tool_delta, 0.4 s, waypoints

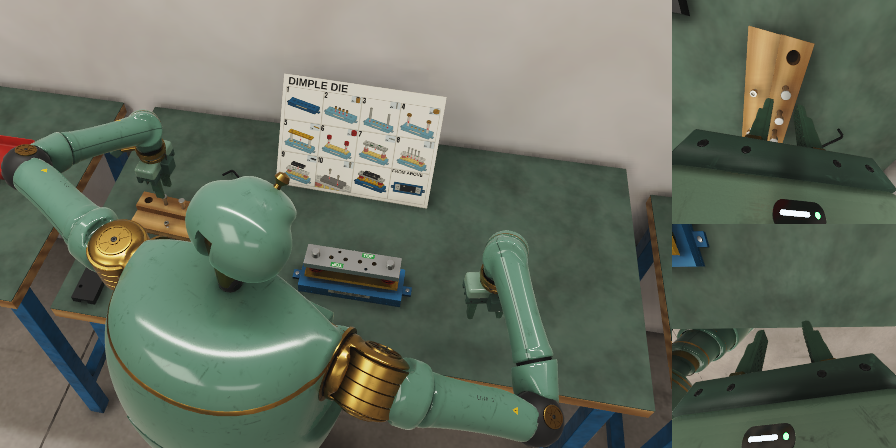R 314 1181 678, 0 100 0, 100 0 3, 49. L -434 1244 1071, 0 100 0, 26 0 97, 30. Base. Camera 1352, 0 79 61, 100 0 0

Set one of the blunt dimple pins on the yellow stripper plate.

R500500500 L508502502500501500500 B500500500
